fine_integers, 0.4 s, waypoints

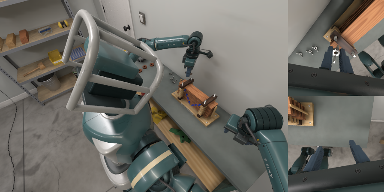R 375 -278 218, 25 6 -97, 26 -97 0, 64. L 512 113 197, -2 0 -100, -86 -51 2, 17. Base. Camera 6 -294 750, 27 59 -76, 84 -53 -11
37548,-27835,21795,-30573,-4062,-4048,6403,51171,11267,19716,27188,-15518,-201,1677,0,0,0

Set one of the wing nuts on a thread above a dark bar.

37572,-27828,21781,-30565,-4065,-4047,6403,52886,9630,18663,25744,-17861,-87,0,-4,1,1
